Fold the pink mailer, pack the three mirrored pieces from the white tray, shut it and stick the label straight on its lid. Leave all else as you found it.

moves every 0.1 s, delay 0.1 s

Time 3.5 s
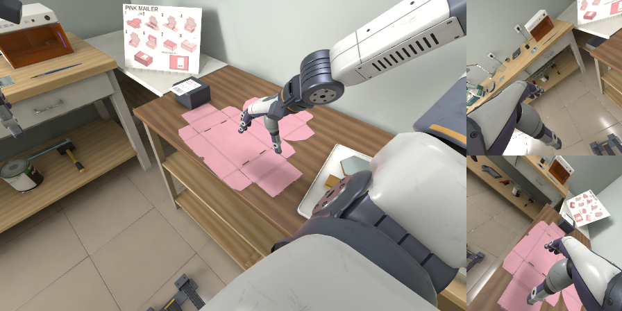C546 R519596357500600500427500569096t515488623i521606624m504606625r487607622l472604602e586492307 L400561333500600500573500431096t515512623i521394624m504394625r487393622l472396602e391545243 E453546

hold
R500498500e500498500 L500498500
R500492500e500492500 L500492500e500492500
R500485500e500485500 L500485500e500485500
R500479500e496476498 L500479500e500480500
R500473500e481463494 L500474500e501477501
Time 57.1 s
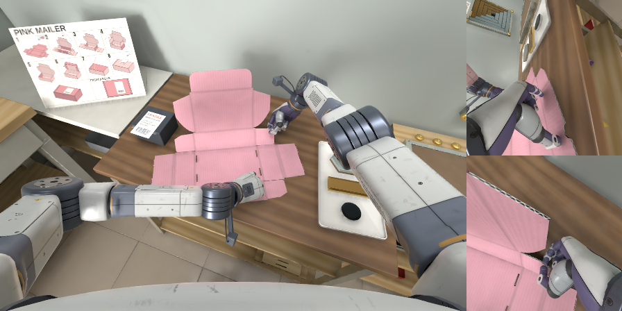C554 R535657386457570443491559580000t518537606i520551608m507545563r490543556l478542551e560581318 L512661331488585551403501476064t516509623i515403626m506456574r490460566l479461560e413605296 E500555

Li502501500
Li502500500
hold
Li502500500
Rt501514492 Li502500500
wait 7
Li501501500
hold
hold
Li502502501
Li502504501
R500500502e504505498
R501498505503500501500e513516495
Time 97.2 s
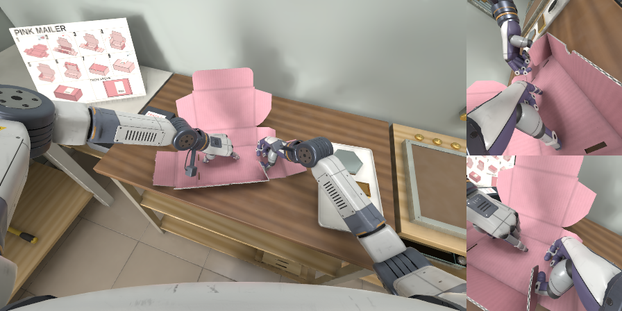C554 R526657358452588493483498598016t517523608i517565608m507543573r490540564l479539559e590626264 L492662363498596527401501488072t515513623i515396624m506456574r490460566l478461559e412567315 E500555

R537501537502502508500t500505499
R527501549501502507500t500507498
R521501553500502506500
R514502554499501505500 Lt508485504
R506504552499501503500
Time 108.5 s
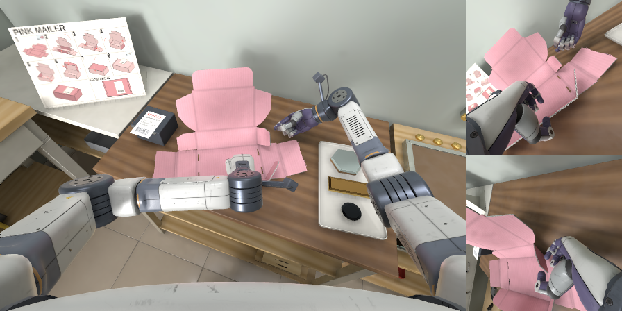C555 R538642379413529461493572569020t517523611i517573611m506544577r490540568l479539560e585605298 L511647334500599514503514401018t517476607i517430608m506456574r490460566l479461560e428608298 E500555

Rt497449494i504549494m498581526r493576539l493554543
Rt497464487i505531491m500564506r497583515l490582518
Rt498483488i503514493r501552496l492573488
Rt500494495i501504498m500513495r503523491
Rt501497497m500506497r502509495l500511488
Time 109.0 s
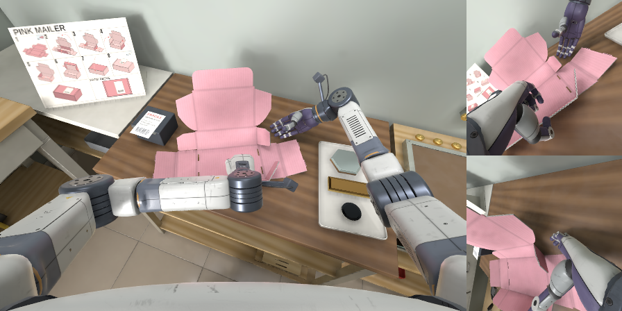C555 R538642379413529461493572569096t514465608i521629607m504625611r486623609l469619591e585605298 L511647334500599514503514401018t517476607i517430608m506456574r490460566l479461560e428608298 E500555

Rl500504495 L500504500t501495500i500505500
Rt500499499m500501499 L501514500e501502499
L501520499i501505500e501504497
L501519499t500498500i500505500e501504496
L500514500t500499500i501505500
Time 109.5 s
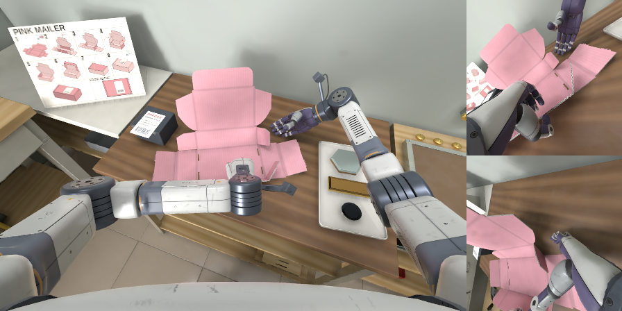C555 R537642379413529461493572569096t515464607i521629607m504630608r487631604l469625583e585605298 L511653334500599514503514401011t517472607i518435608m506456574r490460566l479461560e428609298 E500555

L500506500t500498500i500505500
Lt500497500i501505500
Lt500496500i500505500
R492501498 Lt500496500i501505500
R473504492501500500500 Lt500496500i500505500
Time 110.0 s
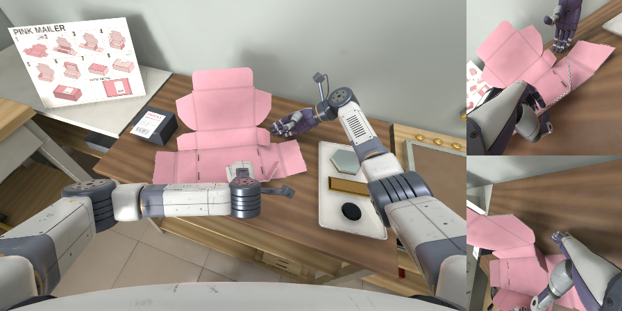C555 R537642379413529461494572569096t515464607i521629607m504630608r487631604l469625583e585605298 L511655334500599514503514401003t517468607i518443608m506457574r490460566l479461560e428610297 E500555

R459506488 Li501505499
R459504490501501499500 Lt500497499i500501499
R470500491503501499500 L500500501t500500498i500503498l500500499
R485499486510501500500 L500499505t501494495i501508495m500500498r500500498l500500498
R497500482516501501500e516519469 L500498509t502488493i503513492m500500497r500500497l501500497
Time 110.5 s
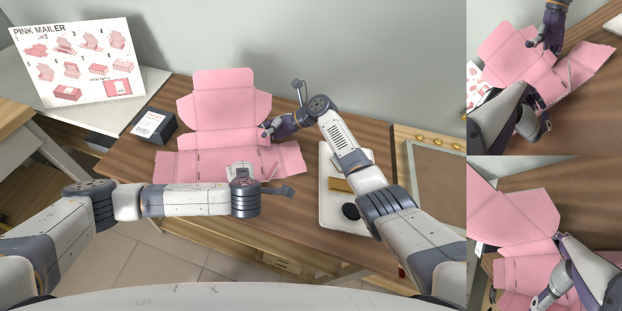C555 R520644373413532463495569572096t515463607i521630607m504630608r487631604l469625583e582611293 L511655334500599514503514401000t517465606i519446608m506457574r490460566l478461560e428610297 E500555

R502502482517500502500 L499497510t502486492i503513491m500500497r500500497
R502504485516500503500 L499497510t502485493i503513493m500500497r500500497l501499497
R502505487515500503500 L498498511m500500497r500500497
R501505488515500502500 L498499512m500500497r500500497l501500498
R501507488514500502500 L498501512i503512491m500500497r500500497l500500498
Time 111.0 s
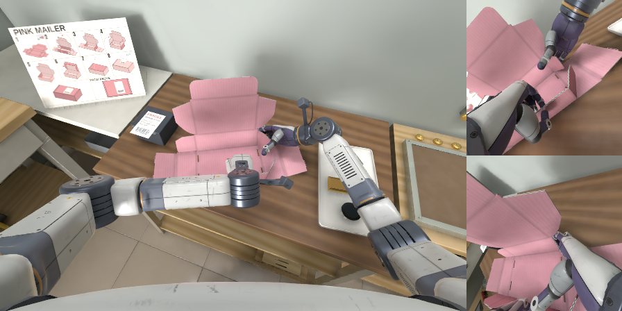C555 R521646366411539474493544589096t515463607i521630607m504631608r488631604l469625583e587620277 L510654340500599514503514401000t518464605i519449608m507456569r490460561l479460556e428608298 E500555

R501507489513500502500i500499500 L499501510
R501507490512501502500 Lm500500497r500499497l500500498
R501507492510501502500
R500507495507501501500i500499501m500498501 Lm500500497l500499498
R499506498506500500500
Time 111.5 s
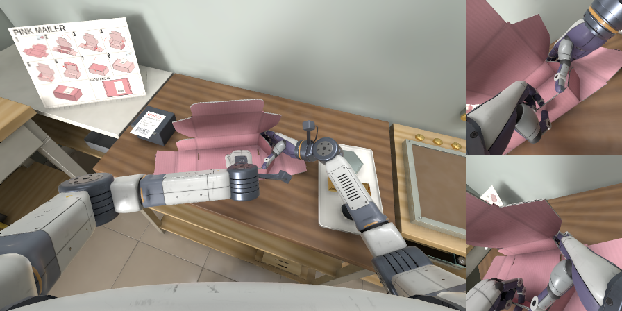C555 R521649361410541485494523597096t515463607i521630606m504632607r487631604l469625583e588626265 L510654343500599514503514401000t518463605i519449608m507456565r490459558l479460553e428607299 E500555

R499507498506500500500m500497501 Lm500499498r499499499
R499507498506500500500
R499505499t499500500m500497502 Ll500499499
Rt497501500m500497502 Lr500499499
Ri500498502
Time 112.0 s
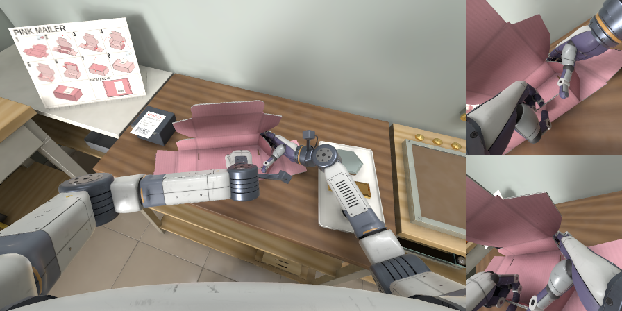C555 R521651361410542489494514599096t519463606i521630606m504631608r488631604l469625583e587627262 L510654343500599514503514401000t518463605i519449608m507455563r490458557l478459551e428607299 E500555

Rt495501500
Rt494501500 Lt501487494i502510493r500499499
Rt494501501m499497502 Lt501495502i500503504m500500501r500499500
Rt493501501 Lt500511516i496479518m500502503r500501502l500500501
Rt493502501 Lt498534520i495455517m500502508r500502506l500500503
Lt496544514i497451509m500500506r500502508l501503504
Rt492502500i500498501m500497501 Lt499534504m500500506r500501504l501502507
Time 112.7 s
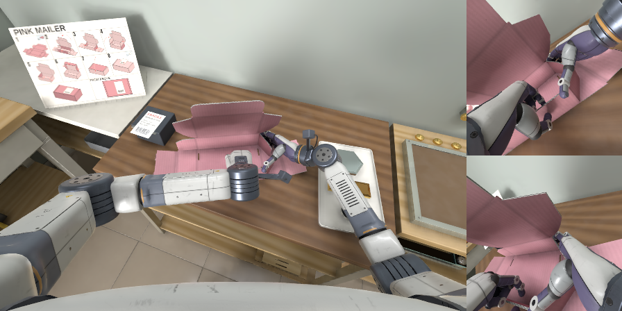C555 R521651361410542489494514599096t517463606i521630607m504631608r488631604l469625583e587627262 L510654343500599514503514401016t518474620i516429625m507457566r490459558l478458552e428607299 E500555

Ri500498501 Lt499518498m499500505r500500502
Lt500509498i500494499m499500507r500500502l500500504
Rt493502501 Lm499499507
Rt493502501 Lm500498506r500500502
Rt492502501 Lm500499506r500500502
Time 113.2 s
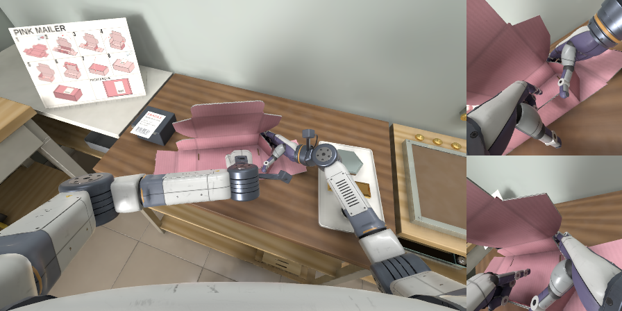C554 R521651361410542489495515599096t516464606i521629607m504630608r488631604l469625583e587627263 L510653343500599514503514401070t515511623i515395624m506458571r490460564l478461559e428607299 E500555

Lm500498506
hold
Lm500498506
hold
Rt492501500 Lm500498506
Ri500499501
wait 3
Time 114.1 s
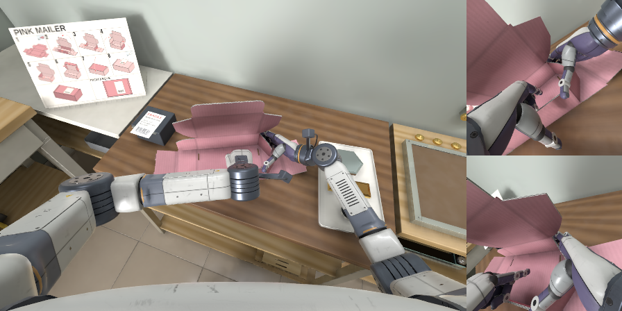C554 R521651361410542489494515599096t516463606i521630607m504630608r488631604l469625583e587627263 L510653343500599514503514401072t515512623i515396624m506455577r490460566l478461559e428607299 E500555

Rt491502501 L500501500m500499502
Lm500500501
hold
Lm500501499
hold
Lm500501498
Lm500501498
Lm500502497
Lm500502497
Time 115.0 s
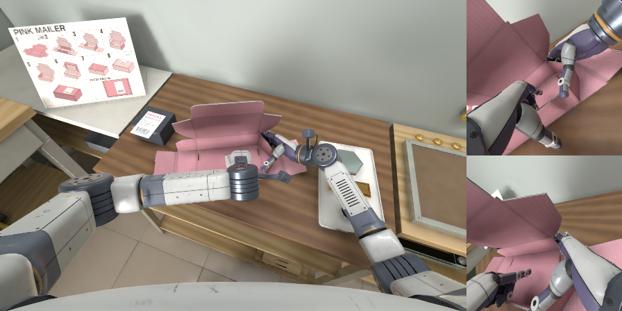C555 R521651361410542488494515599096t516463606i521630607m504630608r488631604l469625583e587627263 L510654343500599514503514401072t515512623i515396624m506455577r490460566l478461559e428607299 E500555

Lm500502496
Lm500502496
Rt490502501i500499500m499498501
hold
hold
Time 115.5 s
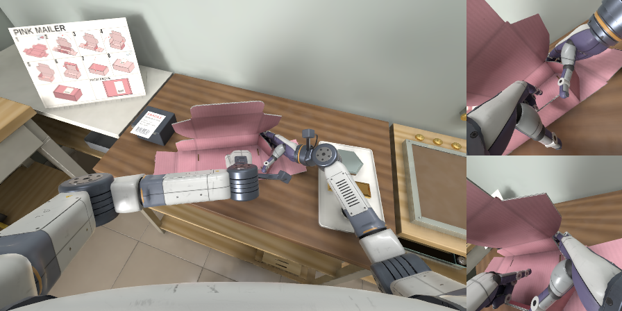C555 R521651361410542488494515599096t516463606i521630607m504630608r488631604l469625583e587627263 L510654343500599514503514401071t515512623i515396624m506457574r490460566l478461559e428607299 E500555

Lm500500499
Rm499497501
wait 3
Ri499499501 Lm500499500
hold
L500499500m500500501
L500493500
L500484501
Ri500499501 L501468505504500498500e497489509
L502452509508500495500e494485512
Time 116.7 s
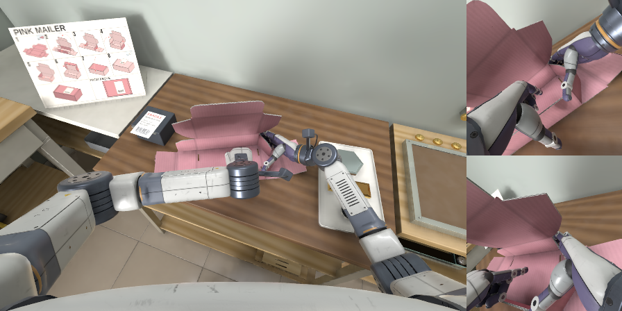C555 R521651361410542488494515599096t515464606i521630607m504631608r488631604l469625583e587627263 L510649343500599515503515401071t515512623i515396624m506457574r490460566l478461559e428607300 E500555

L502443512510500493500e494483512
Rt489502500 L501444513509500494500e495484511
L500461519506500496500e497486509
L499480525e498488508
L498492527
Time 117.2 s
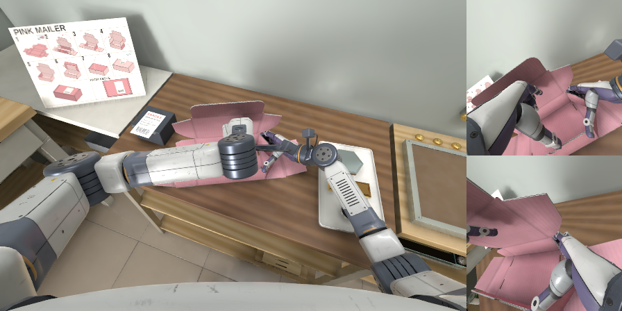C554 R521651361410542488494515599096t515463606i521630607m504630608r488631604l469625583e587627263 L511624352510595529505528404071t515512623i515396624m506457574r490460566l478461559e425599306 E500555

Rt490503501i501499502m500497502 L498495525
L498496524i500497499
L498498523
Ri500496502 L498500523
Rt491503501 L498502523i501496498
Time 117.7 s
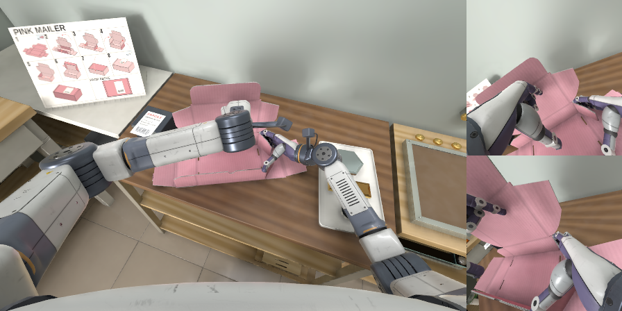C555 R521650361410542488494515599096t515463606i522632606m504631608r488631604l469625583e587627263 L510621364509595528505528404071t515512623i515396624m506457574r490460566l478461559e425595308 E500555

Ri500495502 L498504523e501494504
Rm499496501 L498505521i500496498
Ri500496503 L499504514i500494498
Rt491503502i500496503 L500501504
L501497489i500493497
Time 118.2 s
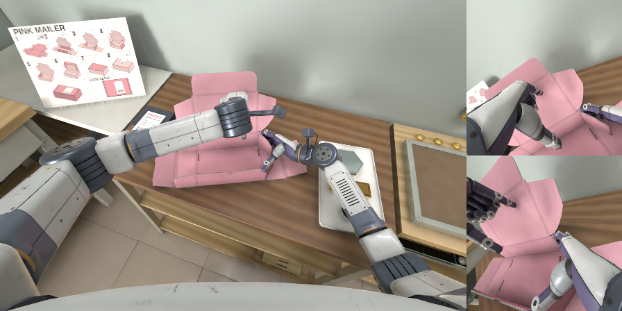C555 R521651361410542488494516599096t515463606i521631606m504630608r488631604l469625583e587627263 L509623373510595528505528404072t515512623i515395624m506457574r490460566l478461559e426593309 E500555

Ri500495504m500496502 L502495475i500495498
Ri500495504 L504496463e497505496
L504499458
Rm500498501 L503500471i500499499
Ri500498501 L501501489i500502501
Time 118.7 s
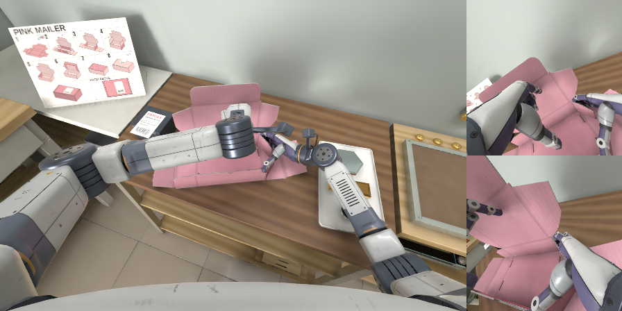C554 R521651361410542488494515599096t515464606i521628609m504628609r488631604l469625583e587627263 L510621358510595529505529404073t515512623i515392623m506457574r490460566l478461559e425595308 E500555

hold
Ri500499500m500499500
Rm500499500
Ri500501500m500501500
Rt490503501i500501500 L501500501
Ri500501500
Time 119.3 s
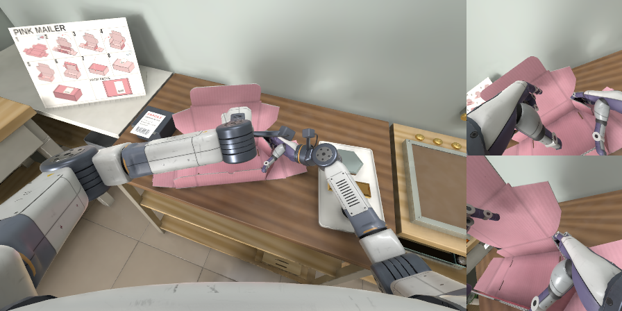C555 R521651361410542488494515599096t515464606i521628608m504629609r488631604l469625583e587627263 L510621357510595529505528404072t515512623i516394624m506457574r490460566l478461559e425596307 E500555

hold
hold
Ri500499500m500500499 L481513494498500497500
L461525486496500494500e453509475
L450529483496500492500e443506468
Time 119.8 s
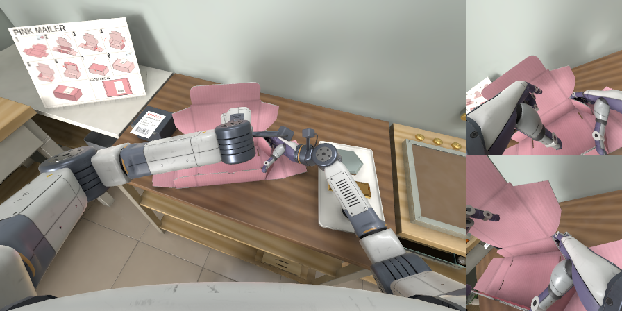C555 R521651361410542488494515599096t515463606i521629607m504630608r488631604l469625583e586627263 L505625355512596527506526404072t515512623i516394624m506457574r490460566l478461559e415598302 E500555

L449529483496500493500
L452529484496500494500
Rm500500501 L454528484497500495500
L452528484498501495500e454487461
L451529486498501495500
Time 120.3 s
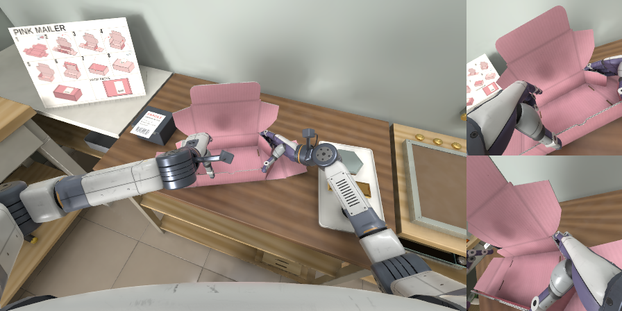C555 R521651361410542488494516599096t515463606i521630607m504631608r488631604l469625583e587627263 L482638346522595521508520402072t515512623i516394624m506457574r490460566l478461559e393598286 E500555

L450528493497501495500
Ri500500501 L453525500497501496500
L469516502
L489506502
Rt490504502
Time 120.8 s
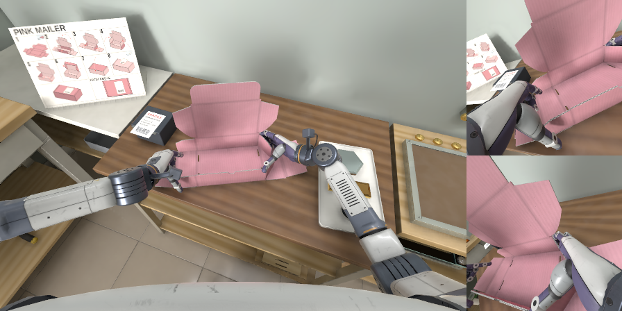C554 R521651361410542488494515599096t515463606i521631607m504631608r488631604l469625583e587627263 L459651343530594517508515402072t515512623i516394624m506457574r490460566l478461559e376590269 E500555

Ri500498501m500499500 L501500501500500500500
hold
Ri500498501
Ri500498501 Lt500490502i500506502
L501502499t500491502i500504501
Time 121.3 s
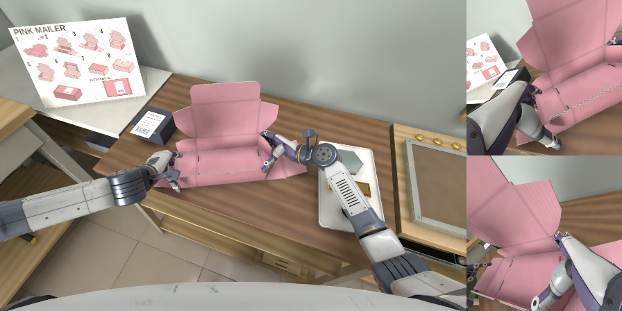C555 R521651361410542488494515599096t515463606i521630607m504631608r488631604l469625583e587627263 L459651343530594517508516402072t515512623i516394624m506457574r490460566l478461559e376590269 E500555

L501504498t500479504i500516504m500500498r500500498l501500498
L500505503t500497500i500506500m500499500r500501500l501500500
L499504511t500492501i500510502m500500499r500500499
L499503519t500481500i500521501m500500498r500500498l500500499
L501502522t499500500i500502500m500500501r500499500l500500501e506500513
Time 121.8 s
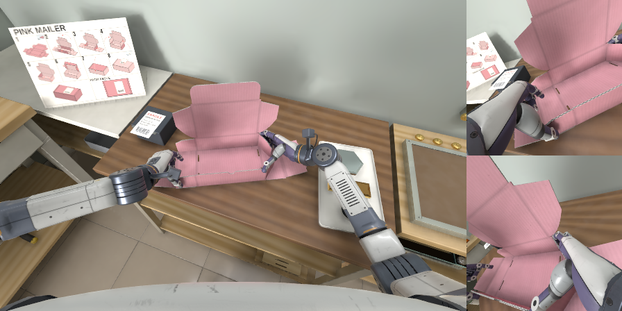C554 R521651361410542488494515599096t515463606i521630607m504631608r488631604l469625583e587627263 L459653345530594517508515402050t515497626i516408627m506456573r490460565l479461559e377591270 E500555

L505501522t500490500i500511500m500500499r500500499l500500499e508501515
L509501521t501481498i501517497m500500497r500500497l500500498
L514501519t501481499i501518499m500500497r500500497
L518500516t500517498i499481498m500500502r500500502l500500502
L520500511t500530497m500501503r500500502l500500502
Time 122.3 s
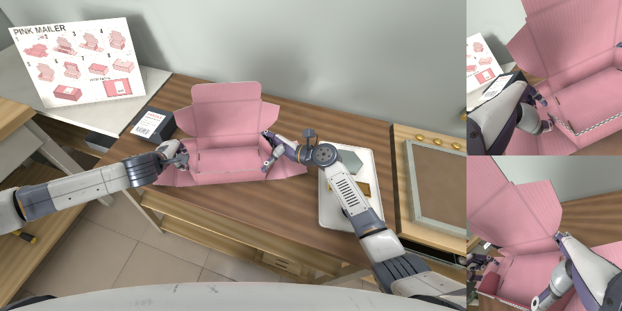C555 R521651361410542489495515599096t515464606i521630607m504630608r488631604l469625583e587627263 L463654356530594517508515401018t515477626i516432626m506456570r490460562l479461557e382592277 E500555

Ri501498501 L520500505t501533496m500500503r500500502
Rm501499500 L516501502t502520496m500500502r500500501l500500501
L507501500500500499500t503511497
Ri500499501 L484499495500500495500t503505498r500500501
L462498492501500490500t503500500e469481472
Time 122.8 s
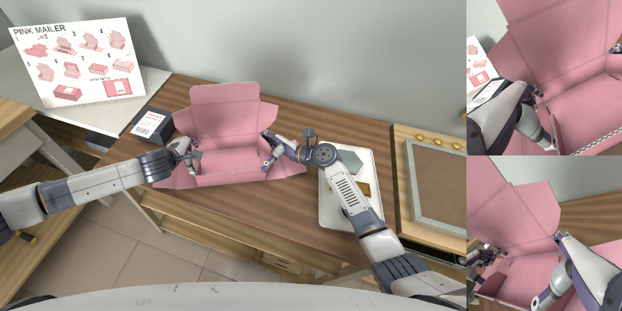C555 R521651361410542488494516599096t515463606i522629607m505630608r488631604l469625583e587627263 L468653357533593517508515401069t515514621i515404625m506457574r490460566l479461560e385595279 E500555

Rm499500500 L449498493501500487500t502495501e465475467
L450501498499501485500t500490503e471475471
L461506513496502483500t499490502e484479491
L476509526494502482500t499493502
Rt491504503 L503507525496502488500
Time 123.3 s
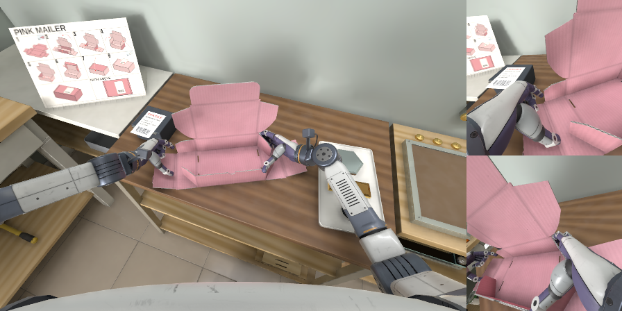C554 R521650361410542488494515599096t515464606i521629607m504631608r488631604l469625583e587627263 L448654359555582514510510401059t516505624i515404625m506457574r490460566l479461560e374585270 E500555

Rm499499501 L525505513
L526504492
Ri499499501 L513502477
L509501474500499503500
Rt490503501i499500501 L514501478500500506500
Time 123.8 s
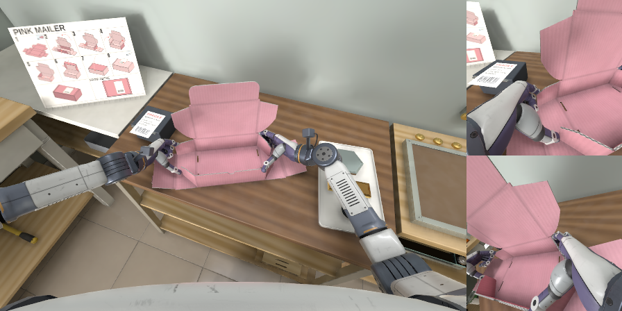C554 R521650361410542488494515599096t515464607i521629607m504630608r488631604l469625583e587627263 L455656357560579511509507401058t515503624i515403625m506457575r490460566l479461560e377588273 E500555

Rm501500500 L520501490499500508500
L524501502499500509500i501502501
L528501507499500508500
L531501505499501508500e520509522
Ri500499500 L532501504499501508500t500499500i502502500e522509523
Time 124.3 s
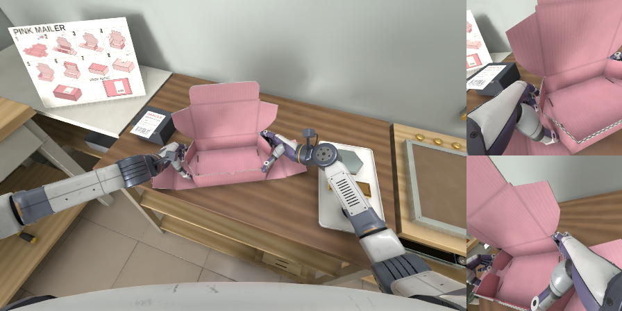C555 R521650361410542488494515599096t515464606i521630607m504631608r488631604l469625583e587627263 L466657354548587511509507401058t515503624i514403625m506457575r490460566l479461560e381593274 E500555

L534501504499501508500t501496501i501503501m500500499e524511523
L535501503499501508500t502491501i501508501m500500497r500500498l500500498e526512522
Ri501498501 L532500504499500507500t503489501i501510501r500500497l501500497e526510521
L520500503t503493500i501506500m500500497
L507501501500500502500t502500500i501500500m500500497r500500497l501499497
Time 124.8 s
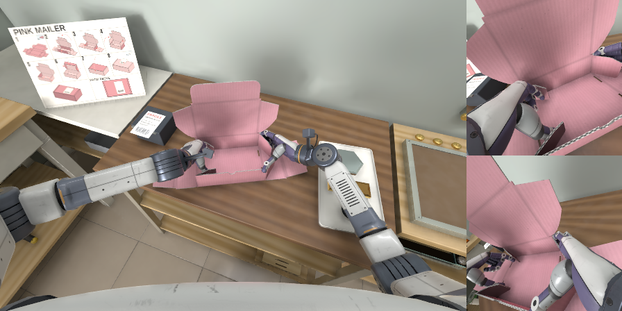C555 R521651361410542488494516599096t515464606i521630607m504631608r488631604l469625583e587627263 L482657356536593509507507400041t514492625i515415627m506457571r490460563l479461557e394599286 E500555

Ri500498501 Lt501505500i500495500m500500497r500500497
Rt490504502 Lt500506500i500494500m500500497l500500498
Rm499500500 Lt500506499i500494499r499499499l500500499
Lt500505499m500499500
Li500496499m500500502r500499501l500500501
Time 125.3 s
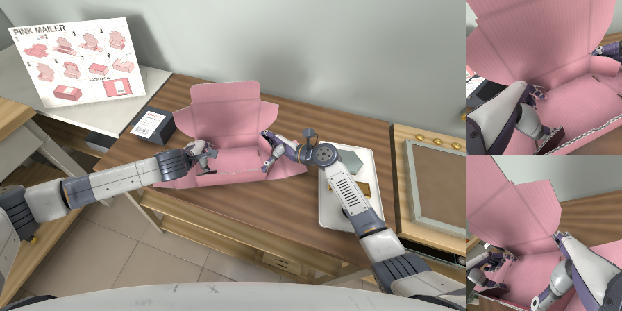C555 R521651361410542488494516599096t515463606i521630607m504631608r488631604l469625583e587627263 L482657356535593509507507401048t515496625i515410626m506457568r490460560l479460555e395599287 E500555

Lt500503500r500500502l500500502
Ri500498502 L497501500500500499500t500503500m500500502
L484502498500500496500t500504500i500497500m500500502r500500502l500500502
L468502496501500492500t500505500i500495500m500500503r500500502
L454502493501500489500t500505500i500494500m500500504r500500502l500500502
